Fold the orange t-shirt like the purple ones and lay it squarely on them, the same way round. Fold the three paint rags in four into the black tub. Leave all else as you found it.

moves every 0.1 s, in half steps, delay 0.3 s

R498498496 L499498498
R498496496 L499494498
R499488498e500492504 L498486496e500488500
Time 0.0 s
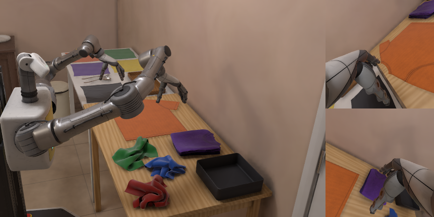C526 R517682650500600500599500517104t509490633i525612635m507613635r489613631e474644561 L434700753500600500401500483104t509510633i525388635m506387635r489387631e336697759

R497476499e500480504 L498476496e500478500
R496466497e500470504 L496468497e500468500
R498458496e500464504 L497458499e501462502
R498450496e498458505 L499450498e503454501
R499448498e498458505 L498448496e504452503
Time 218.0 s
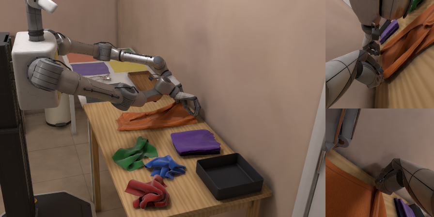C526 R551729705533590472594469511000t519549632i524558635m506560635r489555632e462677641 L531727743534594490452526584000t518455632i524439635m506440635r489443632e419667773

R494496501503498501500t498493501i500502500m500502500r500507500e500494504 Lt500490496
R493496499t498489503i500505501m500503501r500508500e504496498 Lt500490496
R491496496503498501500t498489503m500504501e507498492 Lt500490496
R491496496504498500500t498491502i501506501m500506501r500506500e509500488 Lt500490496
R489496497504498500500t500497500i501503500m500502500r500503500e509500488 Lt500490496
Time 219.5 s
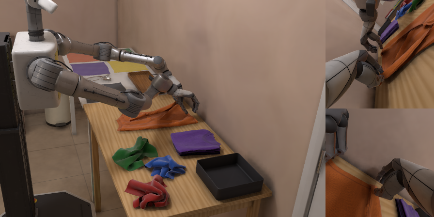C526 R546722704529595488595473518024t515531634i525571635m506571635r489572632e473676624 L531727743534594490452526584000t518455632i524439635m506440635r489443632e419667773

R481468469504484511500i500501500r500501500e519488447 L500492496503500501500t500490496
R478472464504482511500t500499500i500501500m500501500r500501500 L501488493506500503500t500490496
R472474456503482510500i500501500 L503484489509502504500t500490496
R466474450503480510500t500499500i500501500r500501500 L506480485512502505500t500490496
R464474447501478511500 L507480483514502508500t500490496
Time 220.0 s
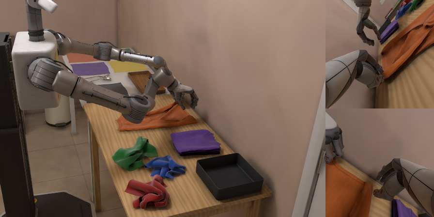C526 R542713698521598497593481531030t515527634i525573635m506574635r489574632e479675608 L531727743533594491452525584000t518455632i524439635m506440635r489443632e419666773

R460476444501478511500i500501500 L508480482514504508500t500490496
R457478442501478511500e504488423 L508484482515504508500t500490496e532472480
R455482443500476509500t500499500m500501500r500501500e502484424 L507486480515502508500t500490496
R455482447500476509500 L507486480515502506500t500490496
R455484451500478509500 L507490480513502507500t500490496
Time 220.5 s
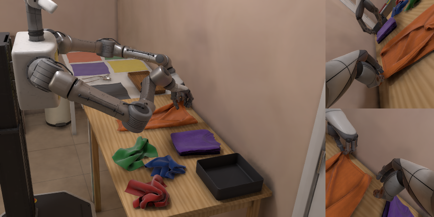C526 R532706685513599503587487548032t515527634i525575635m506575635r489575632e481674588 L533723740526596501453512588000t518455632i524439635m506440635r489443632e424660771

R458486457499480507500 L507494480515502506500t500490496
R458490461498482505500i500501500 L509494479515502508500t500490496
R458492468498482505500 L508494477515502508500t500490496
R458494473497480504500 L508494477515502508500t500490496
R456496474497480504500 L508494477515502506500t500490496
